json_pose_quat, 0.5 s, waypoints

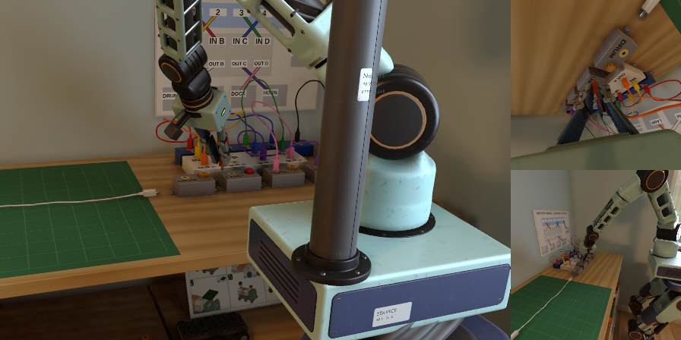R 563 46 92, 41 -42 -81, 72 70 1, 12. Base. Camera -597 453 501, 87 -37 -34, -37 -93 6
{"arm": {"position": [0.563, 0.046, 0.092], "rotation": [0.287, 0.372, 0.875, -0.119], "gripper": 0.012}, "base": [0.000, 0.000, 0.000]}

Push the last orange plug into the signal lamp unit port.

{"arm": {"position": [0.592, 0.015, 0.081], "rotation": [0.332, 0.359, 0.862, -0.137], "gripper": 0.006}}
